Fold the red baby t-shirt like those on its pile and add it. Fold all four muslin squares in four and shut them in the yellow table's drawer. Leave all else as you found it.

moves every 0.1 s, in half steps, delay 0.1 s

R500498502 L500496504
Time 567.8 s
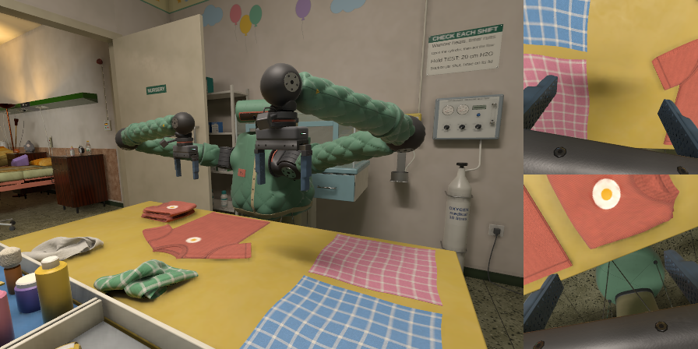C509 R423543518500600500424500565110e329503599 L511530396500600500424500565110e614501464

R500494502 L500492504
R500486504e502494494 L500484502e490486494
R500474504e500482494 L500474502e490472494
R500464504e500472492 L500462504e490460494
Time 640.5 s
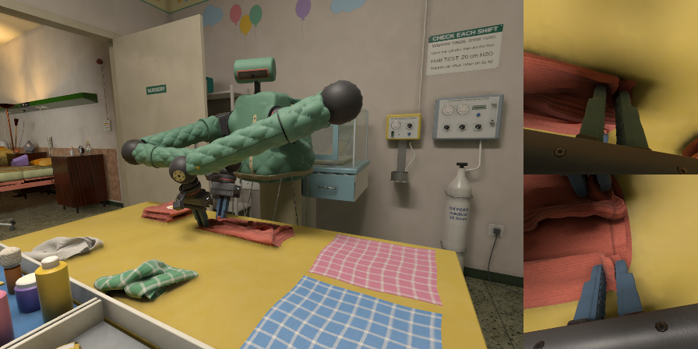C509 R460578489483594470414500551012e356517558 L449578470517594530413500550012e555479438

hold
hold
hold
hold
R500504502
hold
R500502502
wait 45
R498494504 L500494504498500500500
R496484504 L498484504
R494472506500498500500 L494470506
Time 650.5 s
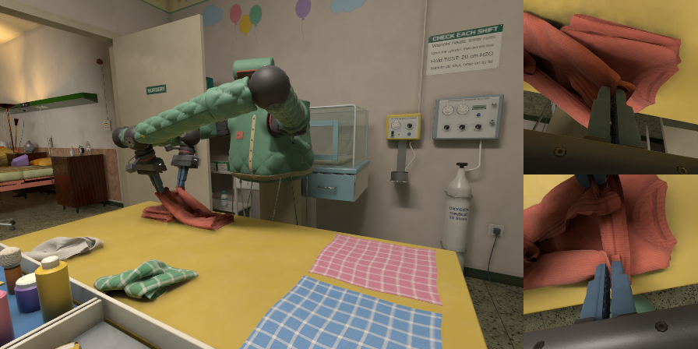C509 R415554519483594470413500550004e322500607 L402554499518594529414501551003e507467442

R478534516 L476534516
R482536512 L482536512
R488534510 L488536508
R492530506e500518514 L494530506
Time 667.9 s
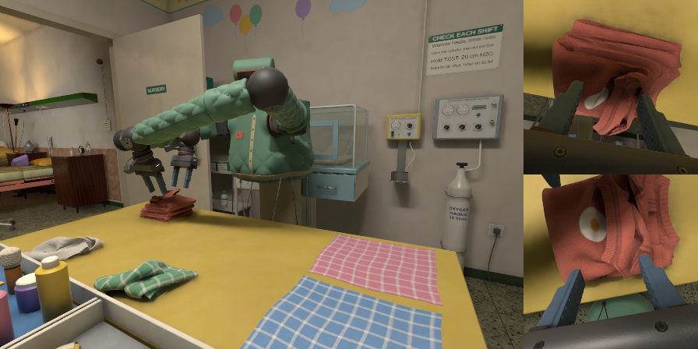C509 R414553520483594471414500551060e322504608 L401554498517594530414500550059e507468442

hold
hold
R492498504500500500517 L494498506498500500517
R484498506500498500534e490492524 L486498512498500500534
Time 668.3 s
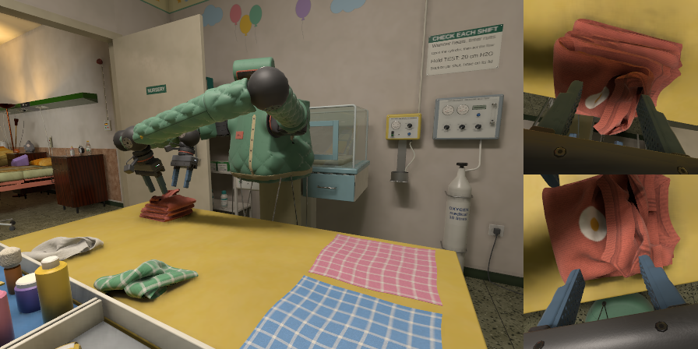C509 R414553520483594471414500551060e322504608 L401553498517594530414500550059e508468442

R478498508e492492526 L482498518
R478498508500500502536 L484498518500500500540
R480498508 L484498516500500500521
R480500506 L486500514
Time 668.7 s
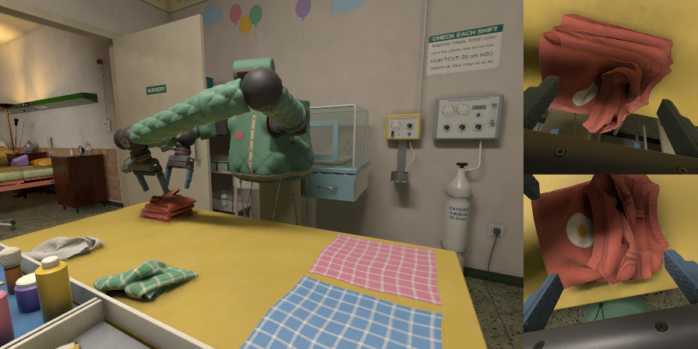C509 R410554521483594471413500550110e320502613 L398553501518594529414500550109e504468443

R482506502 L488508514
R486514498 L492516512
R490520498 L496520508e480516504
R494522500 L498520504e482514504
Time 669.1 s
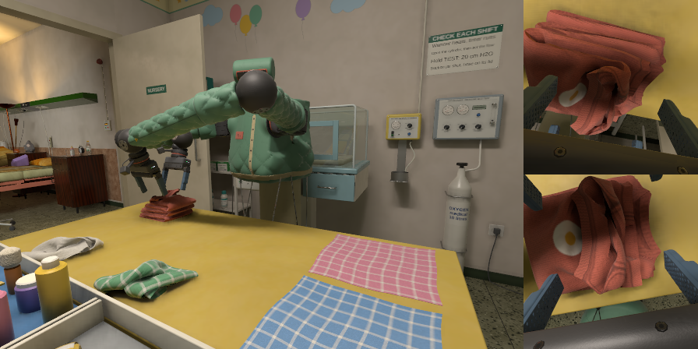C509 R406556521483594471413500550110e319503617 L395556503518594529414500550109e500470444

R498522502 L500520504
R498522504 L498520504
R490512508 L488512508
R480502512 L480502514
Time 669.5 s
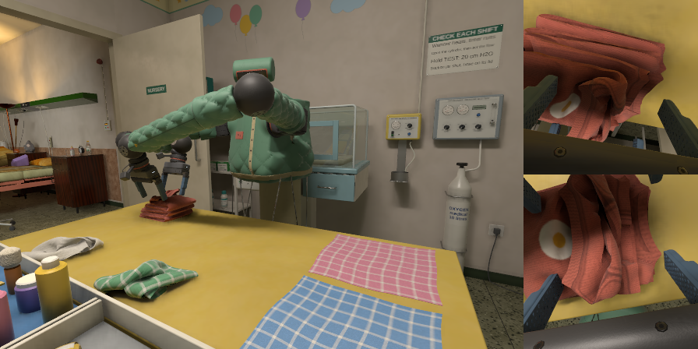C509 R404561522482594471414499550110e319506619 L394561504518594529414500550109e498471445

R476498516 L476498518
R474496518 L474498516
R472496518 L472496518
R472494518 L472494518
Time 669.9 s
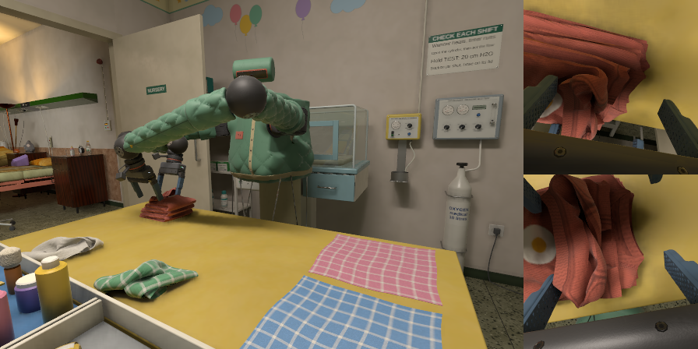C509 R399561525483594471414500550110e318506626 L388561507518594529414501550109e492473447

R474494518e492490540 L472494516e464504516
R474494516 L472494518
R476496514 L476496516
R478498514500500500500 L480500514
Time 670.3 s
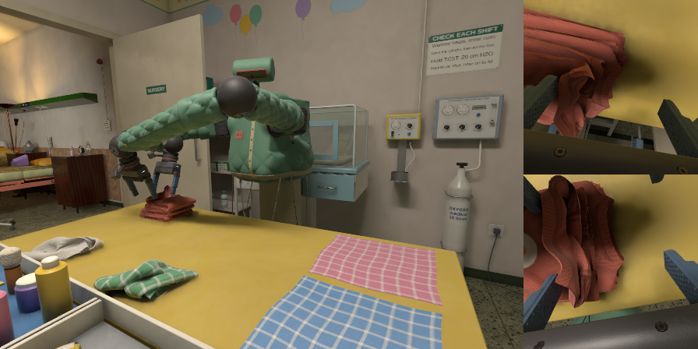C509 R393561529483594470413500550110e316504634 L382560511518594529414501550109e486472449

R480500514 L482500512
R482500512 L482500512
R480500512 L480500512
R482500512 L482500512
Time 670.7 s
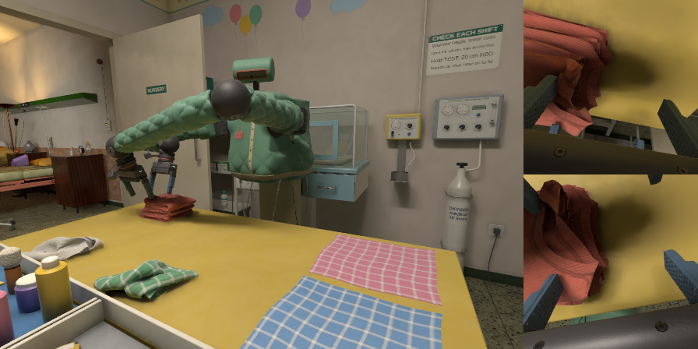C509 R388561532483594470413500550110e315503641 L377561514518594529414501550109e481473451

R490500508 L490498508
L498498504
hold
hold
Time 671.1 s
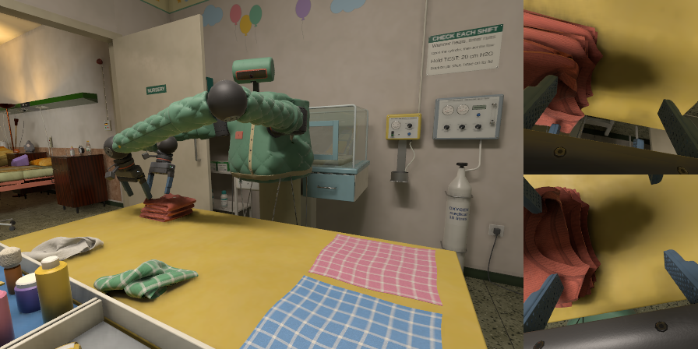C509 R386562533483594470413500550110e315503645 L375562515518594529414501550109e478474453

hold
R500478504 L496478504
R496458508e496478508 L494456504e488486506
R494436514e496466516 L498432496500500502500e500470504
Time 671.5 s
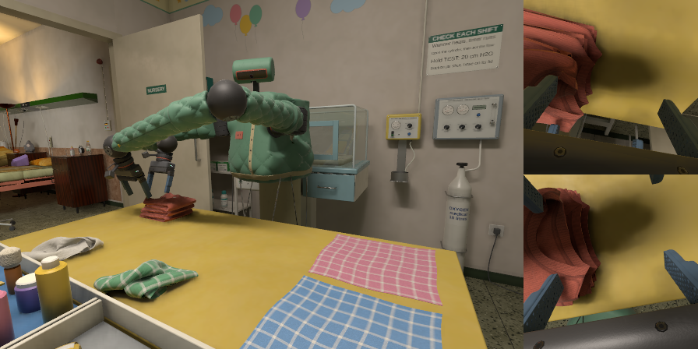C509 R385559533483594470413500550110e315503645 L374559515518594529414500550109e478474453

R494428520502502500500e496466518 L512422486498500502500
R498434526504502498500e496470524 L532426468496500504500
R500448528506500496500e498474524 L549440451494500504500
R502462526508500496500 L561454443494500504500
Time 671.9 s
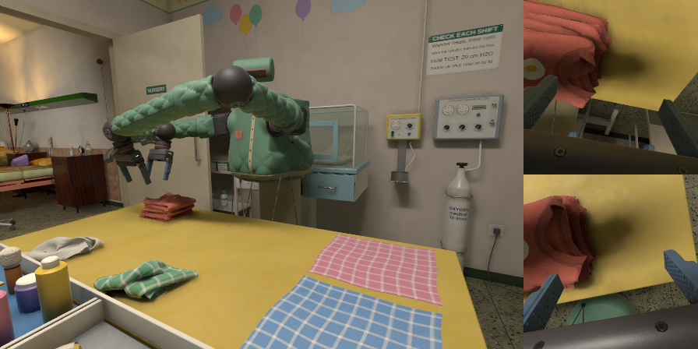C509 R384546538484595472414500551110e314495649 L378545511515595527414500550109e483464452

R502470524508500496500 L569462441492500504500
R502476522508500496500 L573472443492500504500
R502480518508500496500 L575478445492500504500e576484479
R504484510508500496500 L579484451494500504500
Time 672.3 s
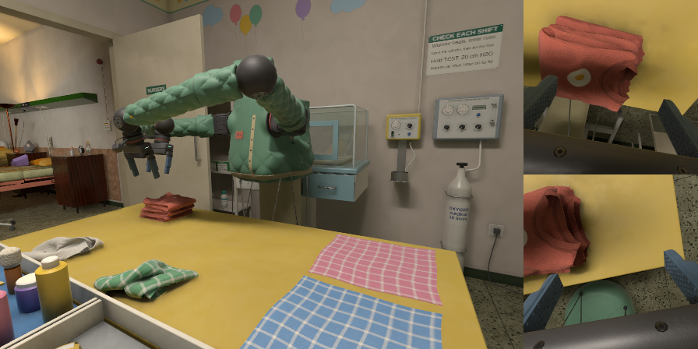C509 R384540543487596477414500551110e314491653 L392538499512597522414499550109e500459446

R504486502508500496500 L581488453494500504500
R502488498506500496500 L585494453494498502500
R502490498506500496496 L583494453492496502496e582496487
R500490498506500496500 L583494457492494502500e582492491
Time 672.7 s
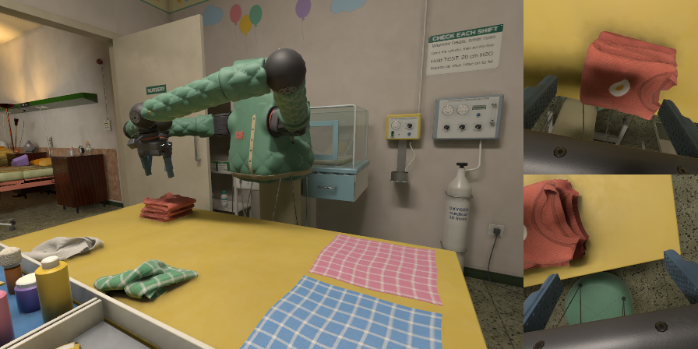C509 R384538543490598482414500551110e314490653 L408537489510598518413499549109e519457442

R502490498508500496493 L586492459492492504494
R500490498506500498500 L588494459494490502500
R500490496506500498495 L588494459494490502496
R498492494506500498500 L588496461494490502500e592508501
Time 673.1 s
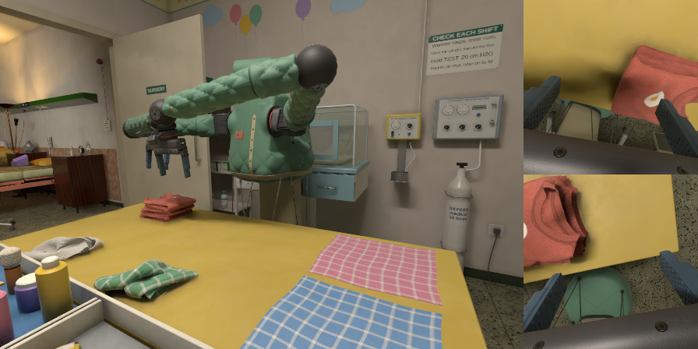C509 R383537543492599487414500551097e314489651 L426536480506599513410500544099e540456440

R498492492506500496495 L588496463494488502496e592508505
R496494492506500496500 L586496465494486502500e590510509
R494494490506500496495 L588496467494486502496e594516511
R494494488506500498500 L590496469494486502500e594520515
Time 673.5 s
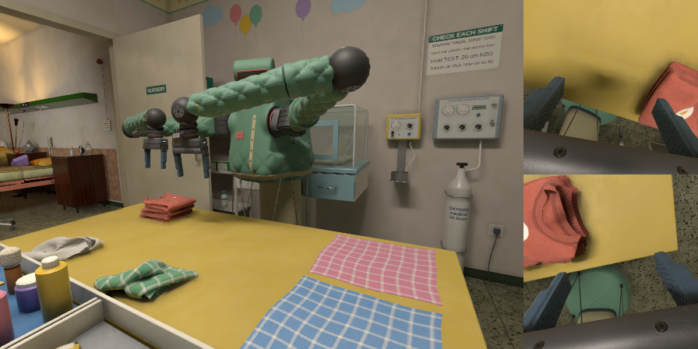C509 R382536541495599491414500551087e314488649 L444535472503600509407499536091e562457441

R494492486504500498494 L590494471494484500495e590516519
R492496486504500498500 L590496473494484500500
R490496484504500498493 L588496475496482500494
R488496482504500498500 L590498475496482500500
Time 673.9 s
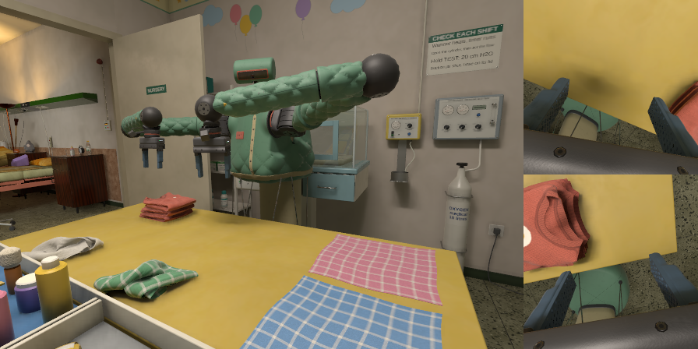C509 R381535537497600495414500551074e314488646 L463535465501600506403499525080e584461446

R488496480504500498493 L590498477494482500495
R486496478504500498500 L592496481494480500500e590530539
R486496478504500498495 L588496483496480500496e584528541
R484496478504500498500 L582496487496482500500
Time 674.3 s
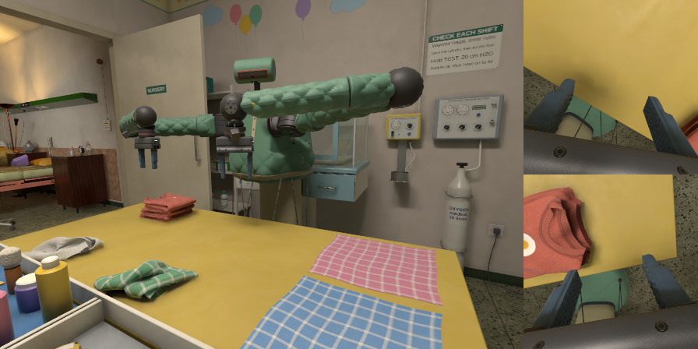C509 R378535532498600498414500550062e314488642 L482535460500600502401499511071e605468454

R486498482502500498500 L568498489496486500500
R490498486 L550498493498490498500
R492498490500500500500 L532496498498492498500
L516496500
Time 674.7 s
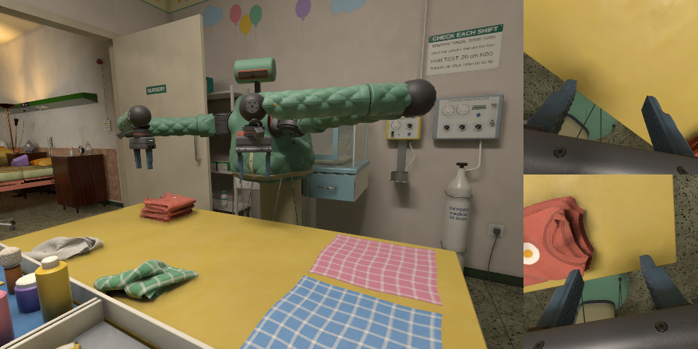C509 R376534529500600499414500550062e314488639 L495535458499600501400499502071e620475463

R498498502500500500497 L506496502498498500497
R500498504500500500497 L500498504500500500497
L500496504
hold
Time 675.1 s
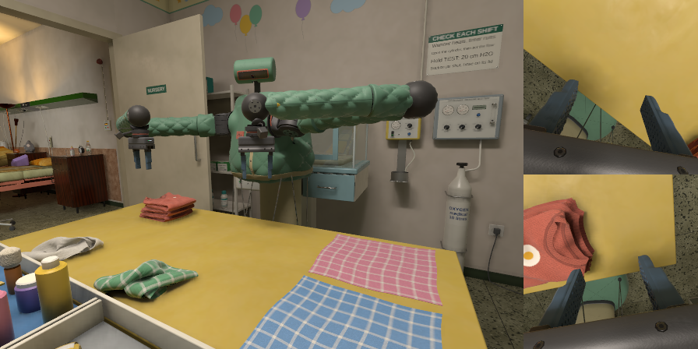C509 R375535528500600500414500550059e314488638 L496535458500600500400500500068e623476464

hold
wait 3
R498496504 L498496504
R496496506 L496496504
Re500496498
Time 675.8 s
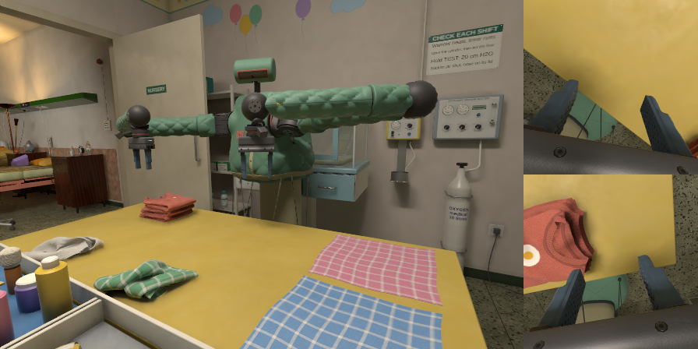C509 R375534528500600500414500550059e314488638 L496535458500600500400500500068e622476464

hold
hold
L516498504500508500500
L530498504500516498500
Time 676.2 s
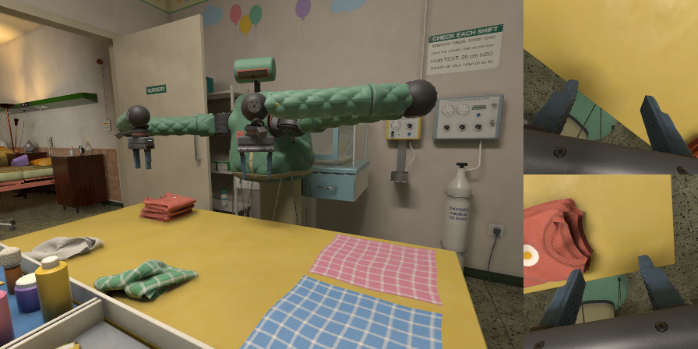C509 R375534528500600500414500550059e314487639 L496535458500600500400500501068e622475464

L548498505500524498500
L560498505498530496497
L566502505498534496500
L564504503498534494500
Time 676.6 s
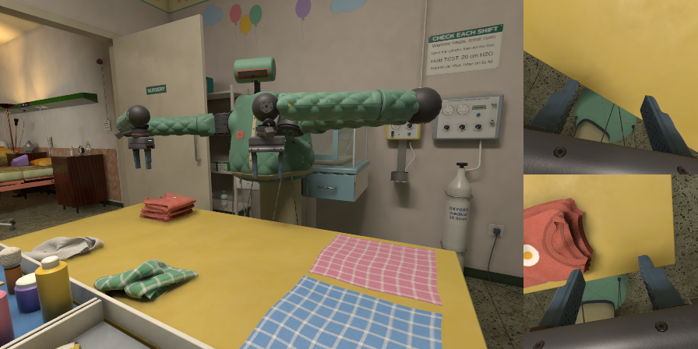C509 R375534528500600500414500550059e314487639 L507535458501600499402501520066e630480470

L562506505498534494500
L562506505498534494496
R500500502 L560508503498534494500
L560510503496532492500e532536540
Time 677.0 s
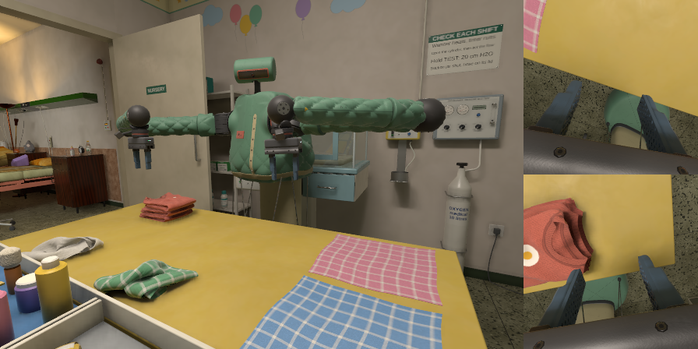C509 R375534528500600500414500550059e314487639 L520537458504600498410505543061e641487480

L560512505496534492500e532534540
L556512507496532494496e528534542
L556514507496532492500e533526544
L554512505494532494500e529524546
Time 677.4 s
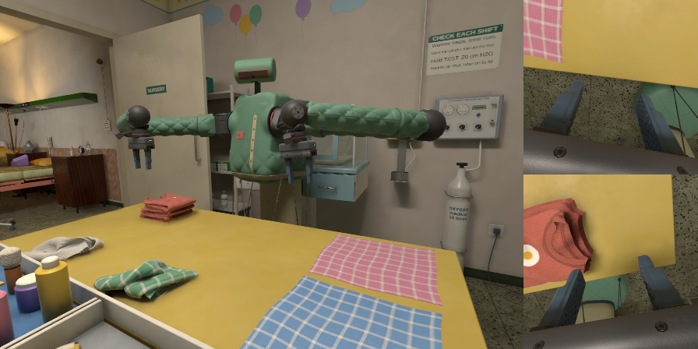C509 R375534528500600500414500550059e314487639 L532540459508599493423510563057e649496491

L554516505494534492500e531524548
L552514505492534494495e527528552
L550516505492534494500e529528556
L550518507492532494500
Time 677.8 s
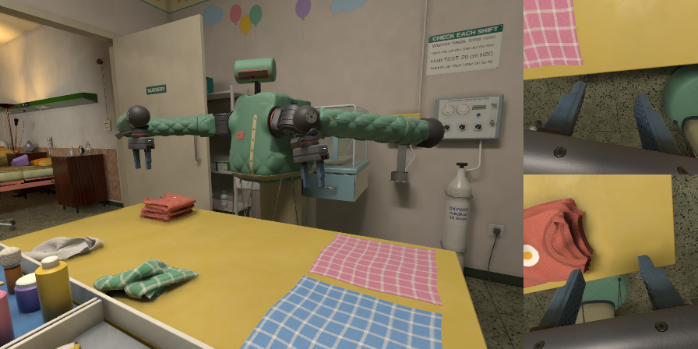C509 R375535528500600500414500550059e314487639 L543544460510599486442517579052e657502503

L548518507490532494500
L546518507490532494496
L542518506490532496500e523520564
L528512504494522498500
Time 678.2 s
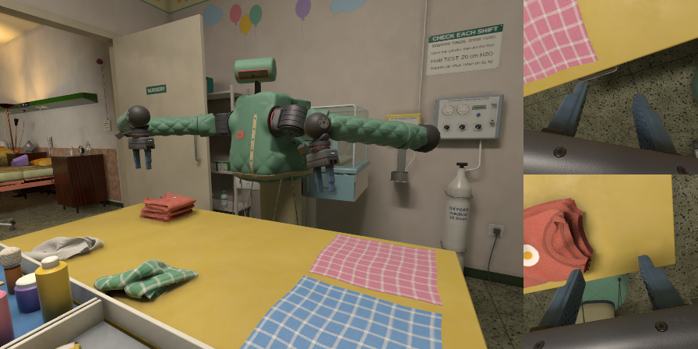C509 R375535528500600500414500550059e314487639 L553549460510597478463524589048e664508518

L512504502
hold
hold
hold
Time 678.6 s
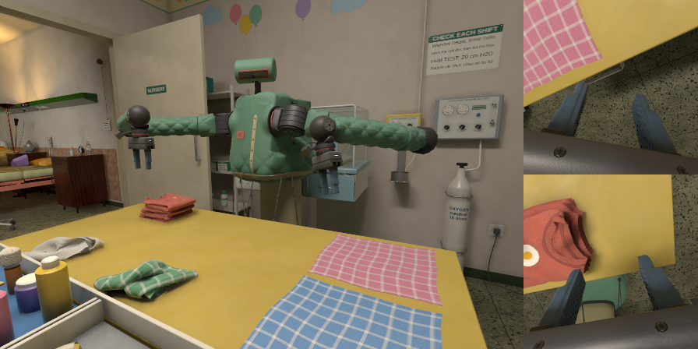C509 R375535528500600500414500550059e314487639 L556550460508597475469526591048e666510525

R500496504 L512502502498506500500
L526510500494514498495
L540520496492522498500e519510558
L546526495488528498493e517516574
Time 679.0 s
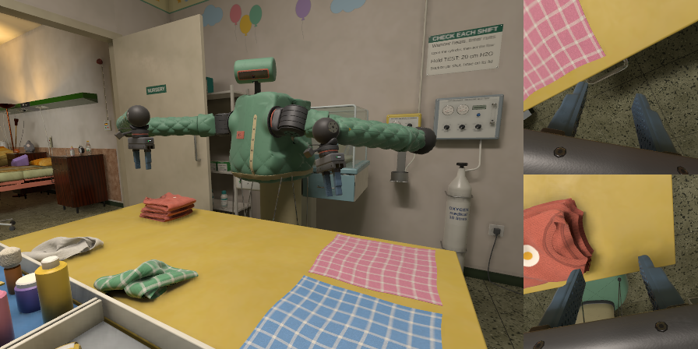C509 R375534528500600500414500550059e314487639 L559552460507596472475529593045e668511530

L548532495486530498500e519516586
L546534499486532498500e517510588
L540534502486532498500e515506584
L536536504484530500496e511506586
